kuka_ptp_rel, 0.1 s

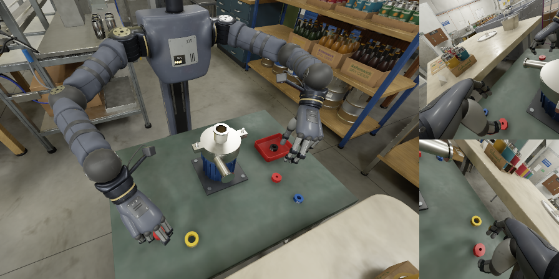R joints 76 45 -74 64 83 -54 -8, 704 -321 60, 1 0 -100, 92 39 1, 55, tips 15 11 124, 23 82 125, 6 81 125, -9 40 66, -21 39 60. L joints 82 29 -69 68 85 -58 9, 699 94 160, -4 -26 -96, -87 49 -10, 59, tips 15 -9 124, 23 -83 125, 6 -84 126, -10 -40 66, -21 -39 60. Torso joints 607. Camera 939 -285 591, -63 32 -71, 44 90 1

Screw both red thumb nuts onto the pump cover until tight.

R: GRIP(55.2)
L: PTP_REL {A1 -0.81, A2 -1.10, A3 -0.30, A4 -1.88, A5 0.18, A6 -0.31, A7 -5.19}
L: GRIP(59.5)
